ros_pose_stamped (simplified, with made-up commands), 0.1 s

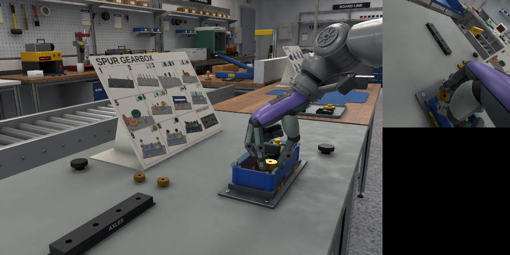R 651 30 925, -1 0 -100, 67 74 -1, 17, tips 14 30 121, 24 63 123, 6 63 123, -8 29 68, -17 30 59. Base. Camera 304 483 1137, 77 -59 -25, -62 -79 -2
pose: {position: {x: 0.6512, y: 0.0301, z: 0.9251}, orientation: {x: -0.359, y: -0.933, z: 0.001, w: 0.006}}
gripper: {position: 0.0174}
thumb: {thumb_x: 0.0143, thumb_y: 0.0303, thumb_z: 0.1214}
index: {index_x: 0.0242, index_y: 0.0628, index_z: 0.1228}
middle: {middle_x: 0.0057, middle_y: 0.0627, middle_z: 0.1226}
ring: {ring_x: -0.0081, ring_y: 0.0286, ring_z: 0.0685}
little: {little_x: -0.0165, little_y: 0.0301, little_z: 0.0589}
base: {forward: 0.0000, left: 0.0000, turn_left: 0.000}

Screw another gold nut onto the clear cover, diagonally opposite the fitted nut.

pose: {position: {x: 0.6509, y: 0.0304, z: 0.9254}, orientation: {x: -0.567, y: -0.824, z: 0.002, w: 0.000}}
gripper: {position: 0.0026}
thumb: {thumb_x: 0.0167, thumb_y: 0.0452, thumb_z: 0.1164}
index: {index_x: 0.0227, index_y: 0.0545, index_z: 0.1210}
middle: {middle_x: 0.0063, middle_y: 0.0555, middle_z: 0.1196}
ring: {ring_x: -0.0081, ring_y: 0.0279, ring_z: 0.0654}
little: {little_x: -0.0164, little_y: 0.0312, little_z: 0.0575}
